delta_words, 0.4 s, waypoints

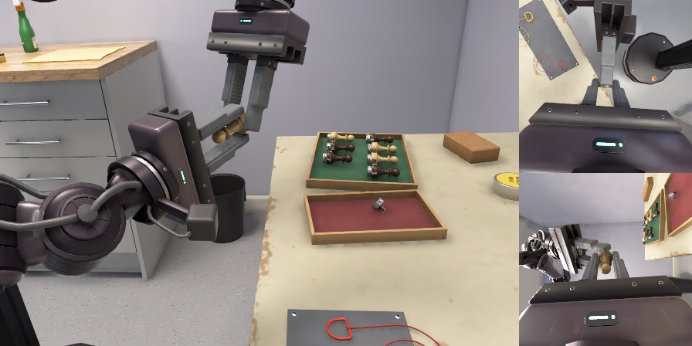R -38 157 463, 61 -15 78, 10 99 11, 26. L -30 152 474, -25 92 -32, -79 0 62, 26. Camera 350, -2 43 90, 100 5 0

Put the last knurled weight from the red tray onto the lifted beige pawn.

R right 0 tipaway 0 close 26 L up 1 tipaway 0 open 12
